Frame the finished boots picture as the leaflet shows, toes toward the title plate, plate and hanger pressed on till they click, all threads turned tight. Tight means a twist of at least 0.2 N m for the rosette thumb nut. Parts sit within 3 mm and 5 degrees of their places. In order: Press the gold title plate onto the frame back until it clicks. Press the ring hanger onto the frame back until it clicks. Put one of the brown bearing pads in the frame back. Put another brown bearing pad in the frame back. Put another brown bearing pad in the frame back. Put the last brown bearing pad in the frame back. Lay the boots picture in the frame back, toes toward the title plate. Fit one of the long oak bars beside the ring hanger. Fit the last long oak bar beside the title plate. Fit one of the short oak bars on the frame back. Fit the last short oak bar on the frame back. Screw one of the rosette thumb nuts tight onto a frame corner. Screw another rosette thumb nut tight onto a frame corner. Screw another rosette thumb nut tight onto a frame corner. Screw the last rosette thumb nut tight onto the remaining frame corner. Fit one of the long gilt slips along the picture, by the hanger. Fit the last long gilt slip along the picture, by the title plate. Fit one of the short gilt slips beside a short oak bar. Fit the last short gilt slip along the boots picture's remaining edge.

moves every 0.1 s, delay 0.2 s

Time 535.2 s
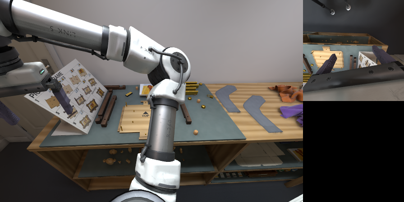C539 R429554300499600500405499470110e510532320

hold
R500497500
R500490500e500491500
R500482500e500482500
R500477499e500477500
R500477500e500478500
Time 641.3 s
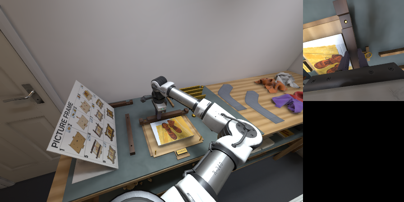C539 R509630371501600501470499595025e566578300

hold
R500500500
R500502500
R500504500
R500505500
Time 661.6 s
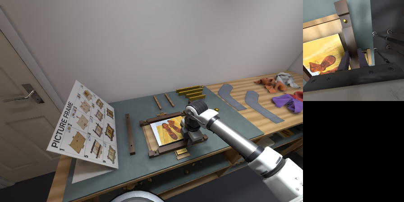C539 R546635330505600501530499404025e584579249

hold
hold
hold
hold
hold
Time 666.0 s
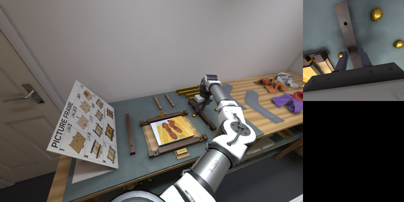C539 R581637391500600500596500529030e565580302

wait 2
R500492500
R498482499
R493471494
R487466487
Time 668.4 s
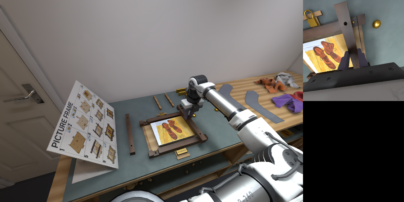C539 R553625364500600500596500530025e578575277

R505502502501500499500
R504502501501500499500
R505503501
R505503501500500499500
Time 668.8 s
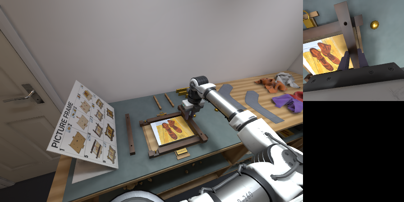C539 R555626365501600501596499529025e578575277

R504504502
R502504501
R501505500
R500506500501500500500
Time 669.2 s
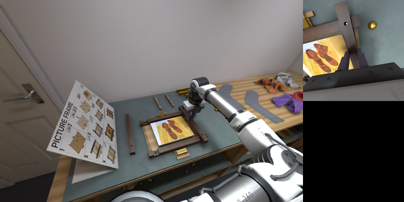C539 R556627365502600501596498529025e578576277

R500506500
R500505500
hold
hold
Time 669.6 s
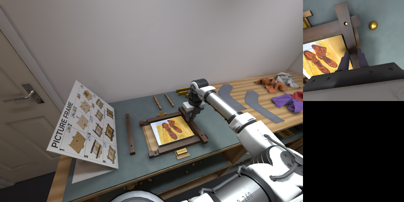C539 R557630365502600501596498529025e578577277

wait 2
R500500500
R500501500
R500502500501500500500
hold
R500501500
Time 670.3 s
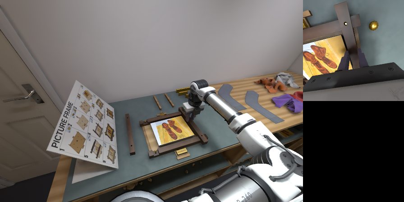C539 R557631365502600501596498529025e578577277

R500501500500499500500
hold
R500501499501501500500
R500502500501502500500
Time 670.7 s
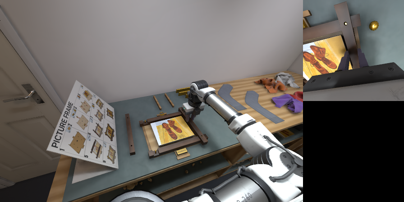C539 R557631365502600501595498530025e579578277

hold
R499502501
R499502501501500501500
R499502501501499501500
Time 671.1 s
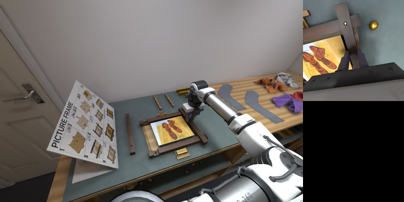C539 R557632365502600501596497529025e579578277

R500502500501498501500
R500502499501499500500
R500502499501501500500
R500502499500502500500
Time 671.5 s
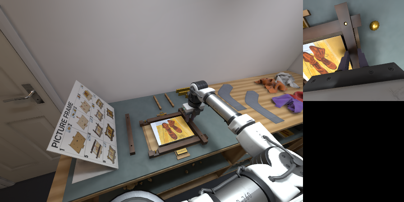C539 R557632365502600501595498530025e579578277

R500502500500503500500
R500503501500502500500
R499503502501500500500
R499502501501498500500
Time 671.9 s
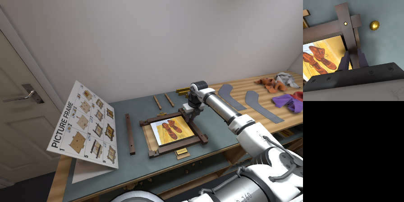C539 R557632365502600501596498529025e579578277

R500502500
R500503500
R500503500501501501500
R500503500
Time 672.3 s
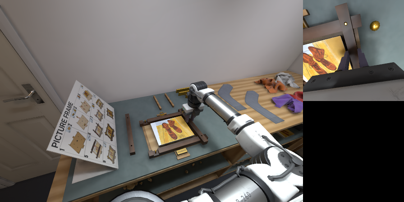C539 R557633365502600501595498530025e578578277

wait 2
R500502500501500500500
R500500500
R499498500502499500500
R499496500503499501500
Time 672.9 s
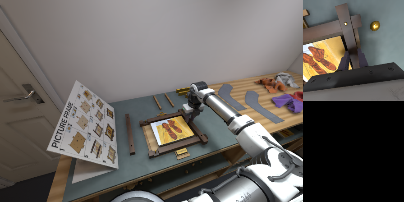C539 R557633365502600501596498530025e579579277

R499496500504499501500
R499498500502500501500
hold
R499500500501500501500
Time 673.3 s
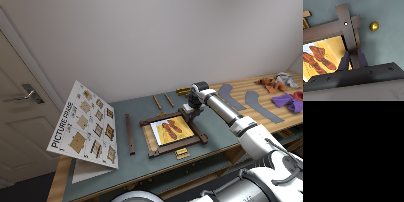C539 R557632365501600505595497530025e579579275

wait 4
R500501500501499500500
hold
R500501501501498500500
hold
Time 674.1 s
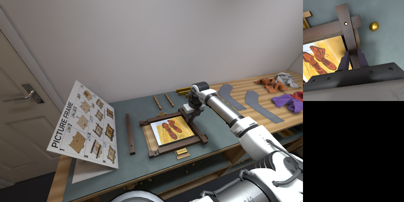C539 R557632365501600506595497530025e579579275

R500501500
hold
R500500499
R500500499500500501500
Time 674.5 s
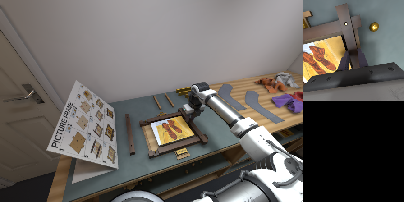C539 R557632365501600507595497530025e580579274

R499500500
R499501500
hold
hold
hold
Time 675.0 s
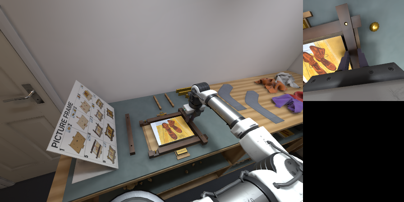C539 R557633365500600507595498530025e580580274

R500500500500501500500
R501500501500502500500
R501500501500503500500
R499500501500501500500
R498500501500500500500
R498500501500498500500
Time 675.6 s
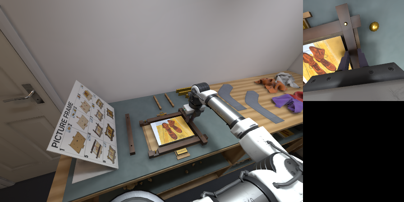C539 R557633365500600507596498529025e580580274

R499500500
R501500500
R502500500501501500500
R501500499500503500500
hold
